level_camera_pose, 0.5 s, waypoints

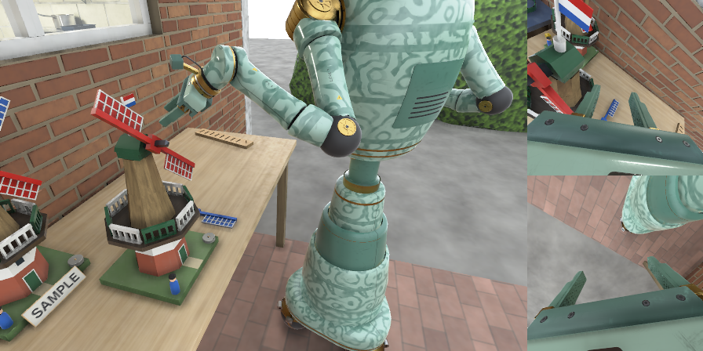R 567 514 1164, 0 100 -1, -89 -1 -45, 110. L -243 251 723, -80 59 14, -3 -27 96, 52. Base. Camera 1402, 0 51 86, 100 1 0
R642629541500600499411499455110 L439563431420559514497473596052 B500500500

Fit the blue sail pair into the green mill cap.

L442594455455589508519500598052
